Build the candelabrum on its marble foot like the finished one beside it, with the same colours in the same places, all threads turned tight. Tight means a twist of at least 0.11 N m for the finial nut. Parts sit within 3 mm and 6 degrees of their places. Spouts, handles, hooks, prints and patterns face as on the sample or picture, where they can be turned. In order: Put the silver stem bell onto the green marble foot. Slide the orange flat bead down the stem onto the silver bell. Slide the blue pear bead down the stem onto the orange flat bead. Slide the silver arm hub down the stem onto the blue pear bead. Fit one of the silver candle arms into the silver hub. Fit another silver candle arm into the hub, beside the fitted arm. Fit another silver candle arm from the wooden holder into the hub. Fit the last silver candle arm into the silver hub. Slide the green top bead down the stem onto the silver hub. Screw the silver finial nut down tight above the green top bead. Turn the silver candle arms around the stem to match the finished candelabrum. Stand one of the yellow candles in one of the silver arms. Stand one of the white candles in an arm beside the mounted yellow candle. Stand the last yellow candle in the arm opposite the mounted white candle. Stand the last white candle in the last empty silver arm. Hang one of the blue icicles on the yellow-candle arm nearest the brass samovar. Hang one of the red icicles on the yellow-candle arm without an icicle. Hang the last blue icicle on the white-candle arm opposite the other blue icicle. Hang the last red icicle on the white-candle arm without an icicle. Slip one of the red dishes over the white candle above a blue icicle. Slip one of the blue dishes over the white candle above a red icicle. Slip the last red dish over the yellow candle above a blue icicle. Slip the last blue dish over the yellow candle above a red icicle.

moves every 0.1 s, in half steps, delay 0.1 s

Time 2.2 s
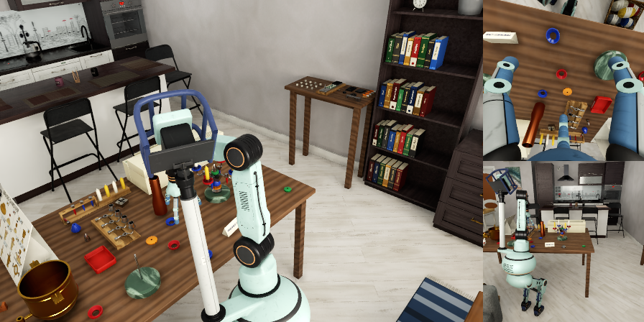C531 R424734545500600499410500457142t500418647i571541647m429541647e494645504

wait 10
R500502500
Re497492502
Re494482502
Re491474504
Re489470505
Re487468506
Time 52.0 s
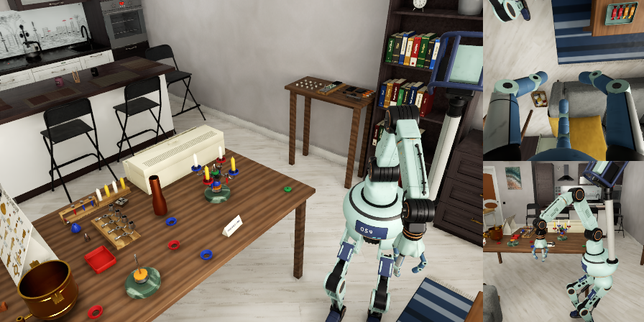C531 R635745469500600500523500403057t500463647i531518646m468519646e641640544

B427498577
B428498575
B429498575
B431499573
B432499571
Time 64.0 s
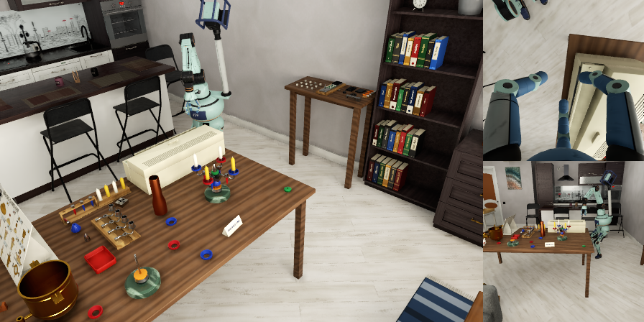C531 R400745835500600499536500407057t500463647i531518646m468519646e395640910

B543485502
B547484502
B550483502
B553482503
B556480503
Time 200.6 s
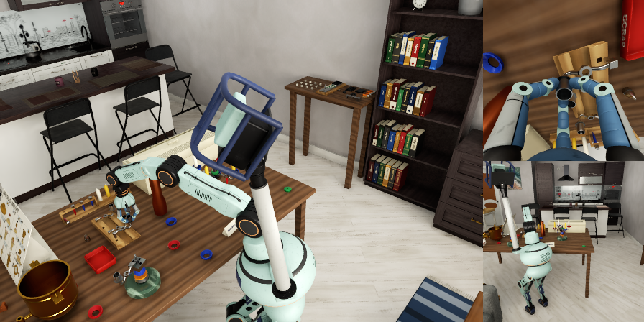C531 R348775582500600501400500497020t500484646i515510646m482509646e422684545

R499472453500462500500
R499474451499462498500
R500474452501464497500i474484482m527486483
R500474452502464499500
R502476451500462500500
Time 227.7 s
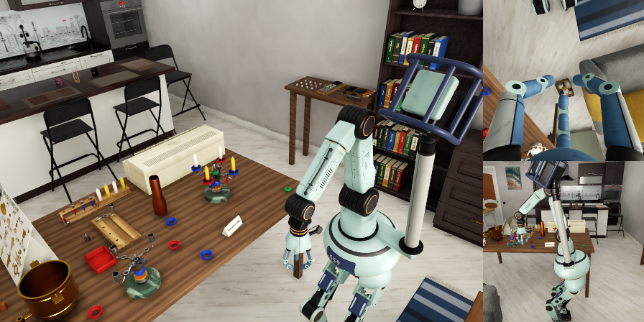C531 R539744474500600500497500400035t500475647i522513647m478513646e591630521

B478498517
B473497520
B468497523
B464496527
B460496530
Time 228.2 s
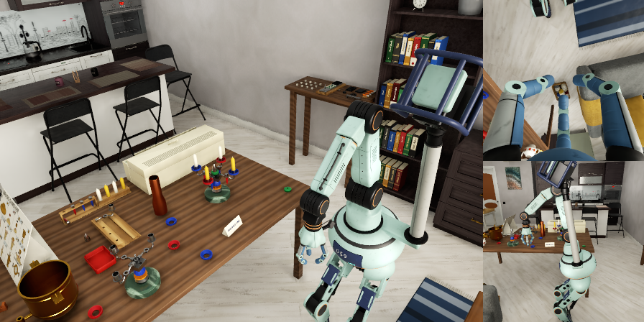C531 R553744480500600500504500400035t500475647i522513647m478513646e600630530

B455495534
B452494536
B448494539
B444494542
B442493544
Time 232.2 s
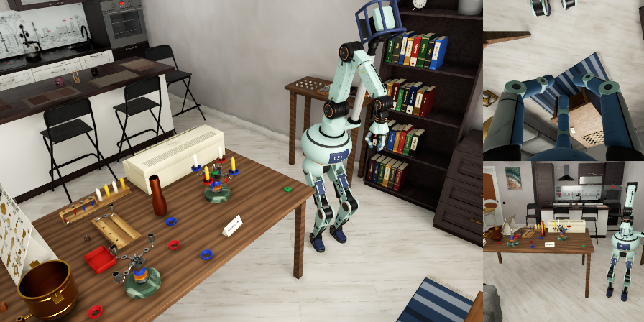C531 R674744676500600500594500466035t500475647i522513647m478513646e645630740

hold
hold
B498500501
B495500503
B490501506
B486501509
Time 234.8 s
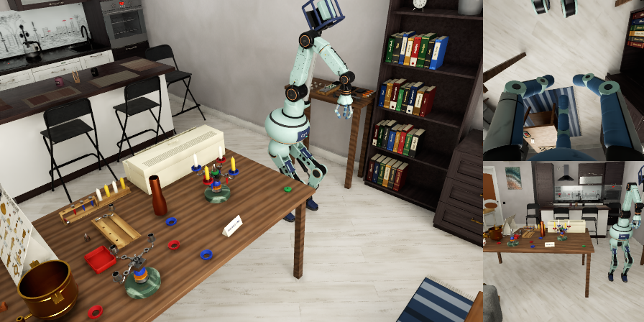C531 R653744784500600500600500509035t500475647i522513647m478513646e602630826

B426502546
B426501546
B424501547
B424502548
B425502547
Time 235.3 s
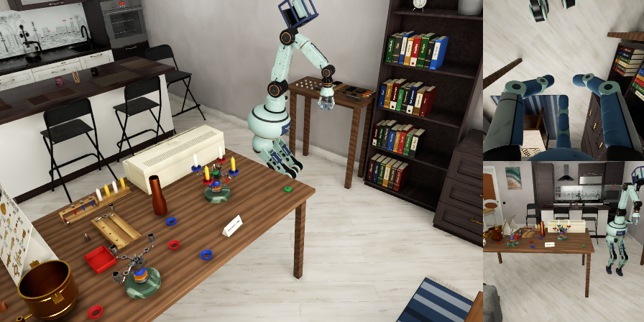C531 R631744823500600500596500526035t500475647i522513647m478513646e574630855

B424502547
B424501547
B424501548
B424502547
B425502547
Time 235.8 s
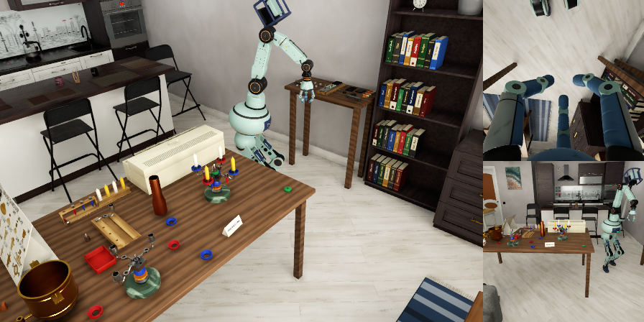C531 R602744858500600500590500543035t500475647i522513647m478513646e540630880

B427502546
B428502545
B428502544
B430502543
B432501542
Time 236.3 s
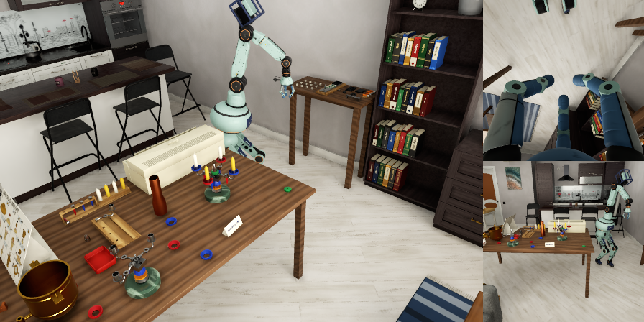C531 R569744887500600500582500558035t500475647i522513647m478513646e504630897

B434501542
B437502540
B439502538
B441502537
B444502535
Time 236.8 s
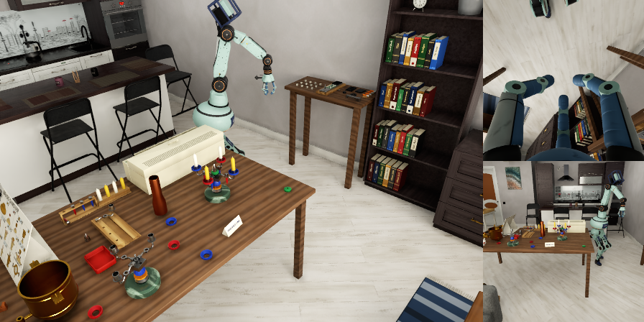C531 R537744907500600500572500570035t500475647i522513647m478513646e470630908

B446502534
B450502531
B452502530
B456502527
B459502526
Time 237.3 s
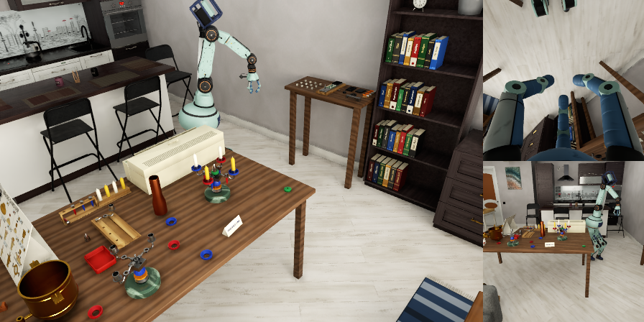C531 R509744919500600500563500578035t500475647i522513647m478513646e441630912

B463501523
B466501521
B469502519
B474502517
B478501514
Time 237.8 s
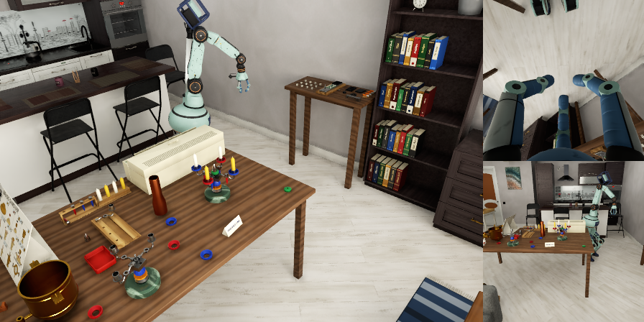C531 R489744925500600500556500583035t500475647i522513647m478513646e421630913

B481501511
B485501509
B489501507
B493500505
hold
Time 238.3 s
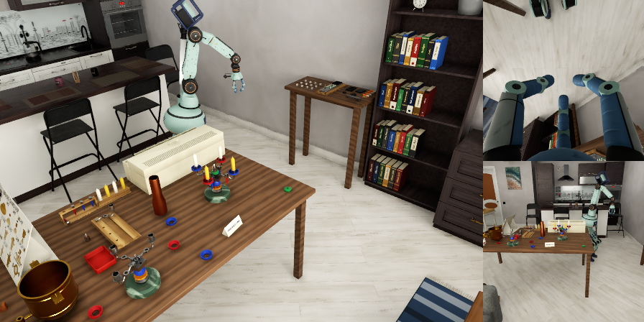C531 R480744928500600500553500585035t500475647i522513647m478513646e412630913

hold
hold
hold
hold
hold
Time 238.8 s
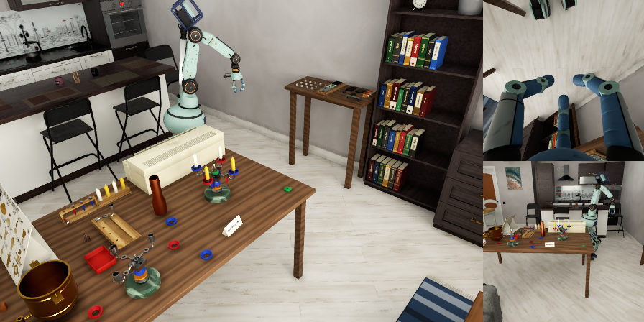C531 R480744928500600500553500585035t500475647i522513647m478513646e411630913

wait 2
B496499503
B488497508
B479494515
B470492522
B462490527
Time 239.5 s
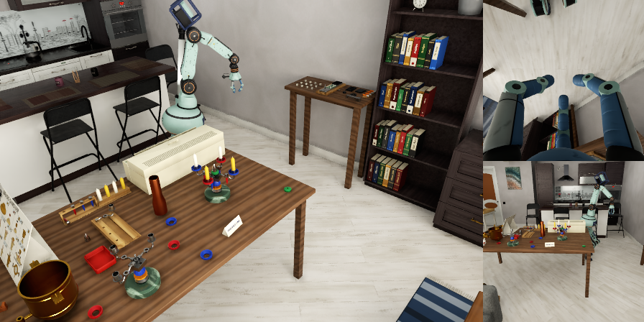C531 R475744928500600500551500586035t500475647i522513647m478513646e407630911

B454487533
B448485537
B443483541
B439482544
B436481547
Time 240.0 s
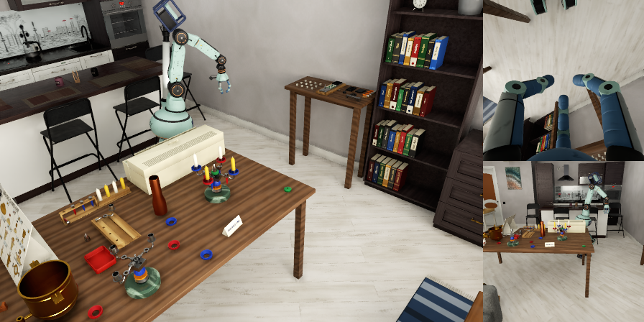C531 R448744925500600500540500592035t500475647i522513647m478513646e383630900

B435480548
B434480548
B434480547
B436481546
B439482545
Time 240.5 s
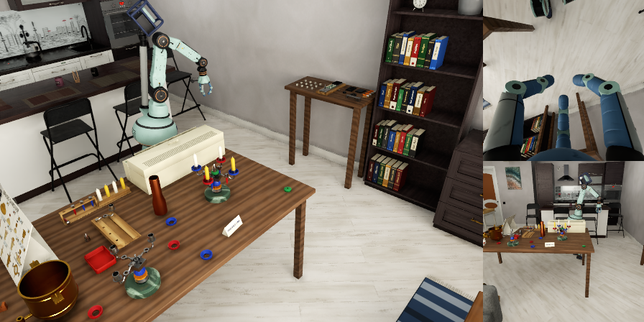C531 R412744916500600500523500597035t500475647i522513647m478513646e353630879

B445484541
B449485537
B456487532
B463490526
B472493520
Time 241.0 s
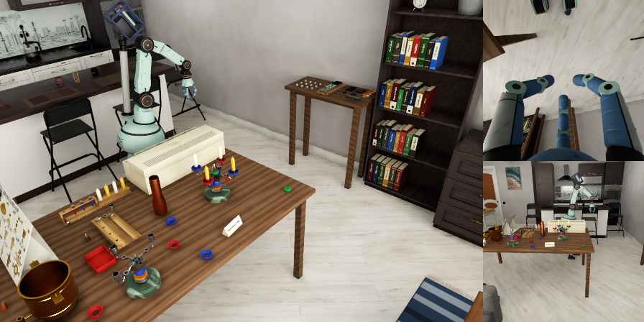C531 R384744903500600500508500600035t500475647i522513647m478513646e331630859

B480495515
B489497508
B495498500
B494495490
B486490478
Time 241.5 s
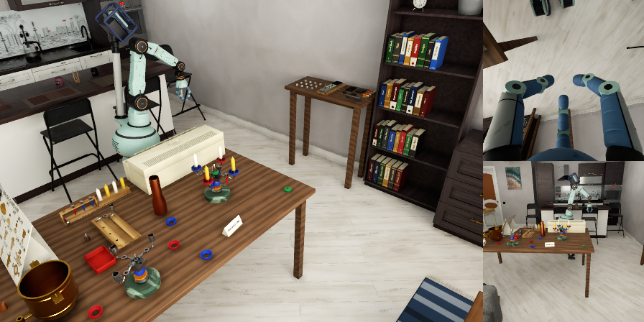C531 R376744898500600500503499600035t500475647i522513647m478513646e324630851

B476484466
B467479455
B461475446
B456472438
B451469432
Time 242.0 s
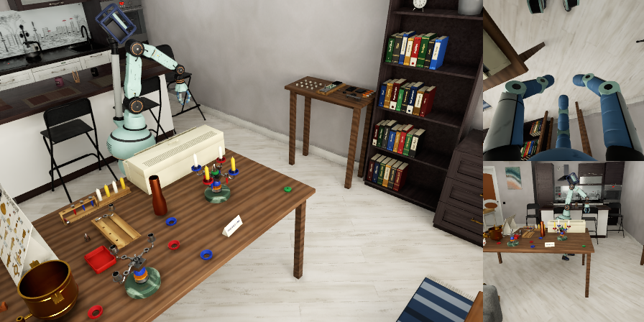C531 R378744874500600500517500599035t500475647i522513647m478513646e320630834

B449468429
B449468428
B450469429
B452470432
B455472436
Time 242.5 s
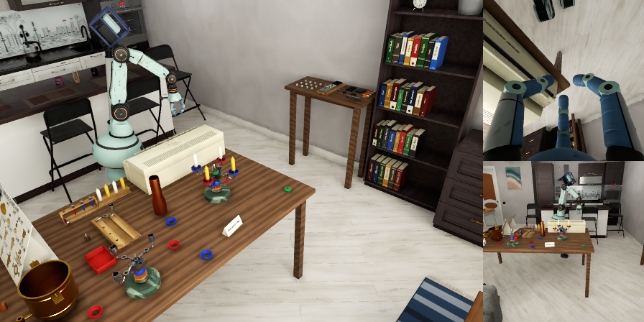C531 R372744826500600501542499591035t500475647i522513647m478513646e305630803

B460475443
B467478453
B475483464
B483488475
B491494487
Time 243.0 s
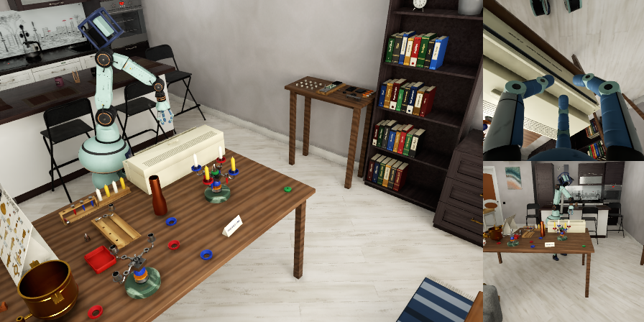C531 R359744793500600501559499580035t500475647i522513647m478513646e289630784

hold
hold
hold
hold
hold
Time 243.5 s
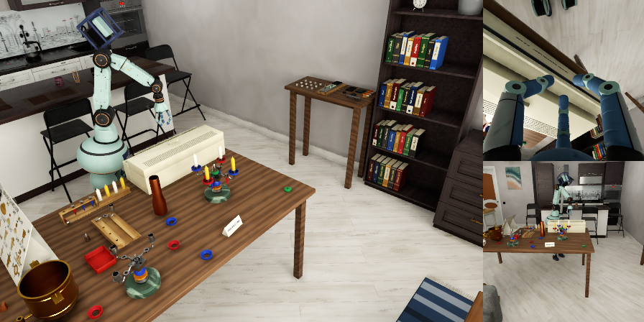C531 R357744790500600500561500579035t500475647i522513647m478513646e287630782

hold
hold
R493502478
R486504452500502500500
R477504424
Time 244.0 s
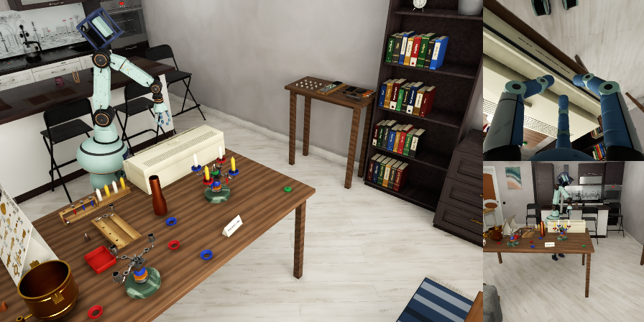C531 R356744787500600500561500579035t500475647i522513647m478513646e287630782

R472506404500504500500
R468508395498504501500
R467508393498504501500
R468508392
R467508393498504501500
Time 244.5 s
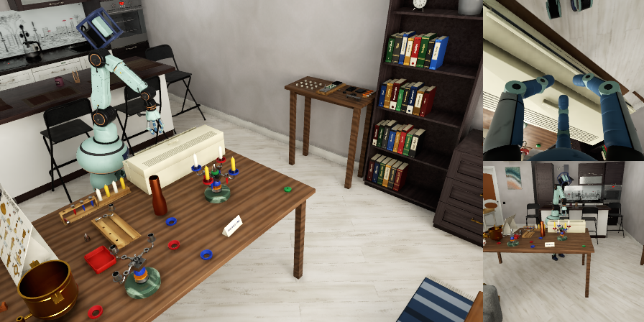C531 R349746761501600501564499577035t500475647i522513647m478513646e284630781

R467508393
R467508393496504500500
R468510392
R468508395498504501500
R466508391
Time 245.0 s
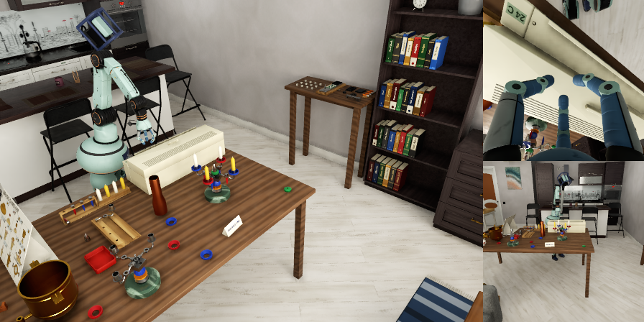C531 R341748732501600501566499575035t500475647i522513647m478513646e289631776

R467508393498504501500
R468510392
R468510392497504502500
R467508393497504502500
R467508393498504501500
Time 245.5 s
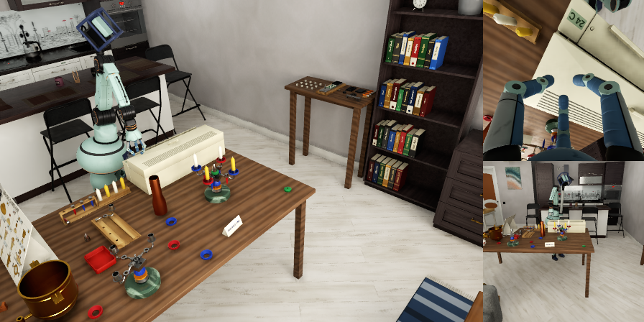C531 R333751703500600501569499572035t500475647i522513647m478513646e296635763

R468510395
R468510392498504501500
R470508394
R468508395498504501500
R468508395
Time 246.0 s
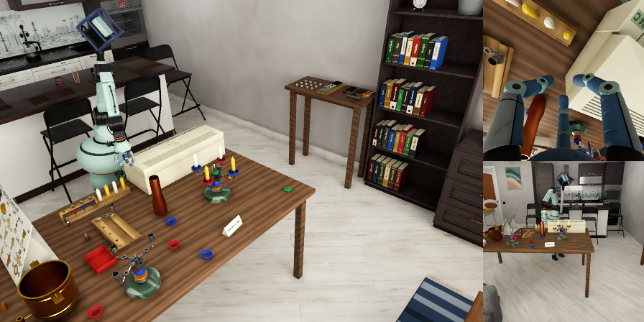C531 R324753672500600501571499570035t500475647i522513647m478513646e299644739

R468510395497504499500
R468510395497504499500
R469510396498504501500
R468514395498504501500
R470522398497504499500
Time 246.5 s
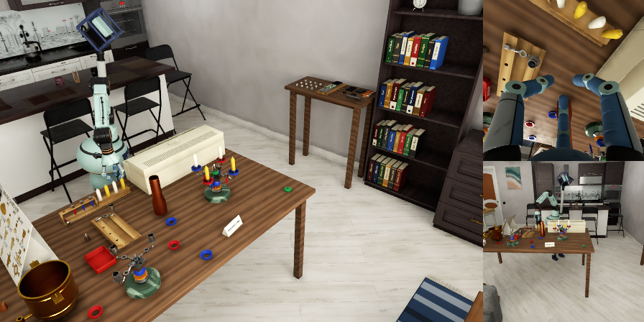C531 R316755646500600501574499568035t500475647i522513647m478513646e297654723

R472542409497504499500
R476562423
R482580443498504501500
R489586464
R496570483
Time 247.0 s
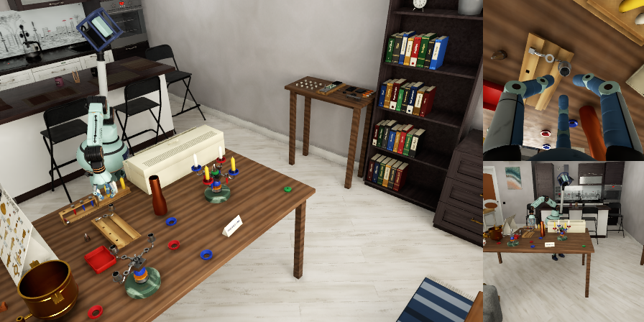C531 R310770625500600501576500565035t500475647i522513647m478513646e294674704

R501548494499502498500
R500524500
hold
hold
hold
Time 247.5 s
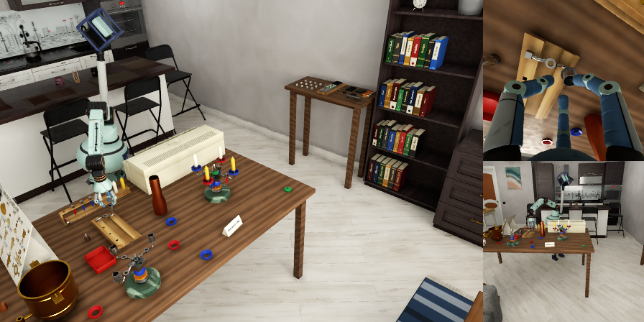C531 R310779623500600500577500564035t500475647i522513647m478513646e294681700

hold
hold
R504510507
R507520515
R506530513
R503534505
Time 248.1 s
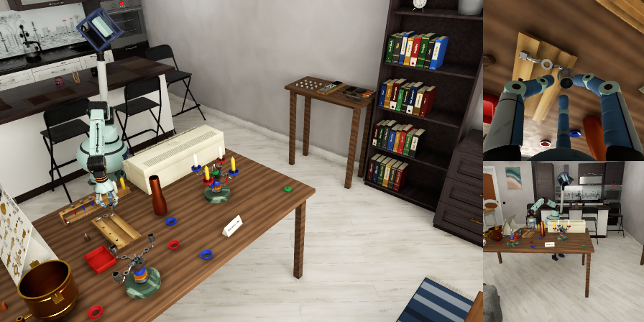C531 R311782625500600500577500564035t500475647i522513647m478513646e295681701

R501532502
R500524500
hold
R500502500
Rt500505500i495497500m504498500
